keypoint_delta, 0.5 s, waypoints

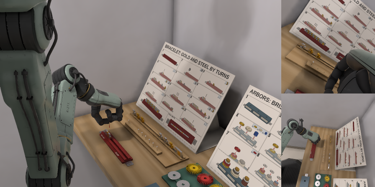R -121 683 1114, 7 100 3, 92 -8 38, 0, tips 23 47 128, 26 63 130, 8 52 83, -14 50 74. Camera 756, -1 45 89, 100 2 0

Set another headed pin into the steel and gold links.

R497502499498499499498499499t501503498i500497498m500500500r500500501
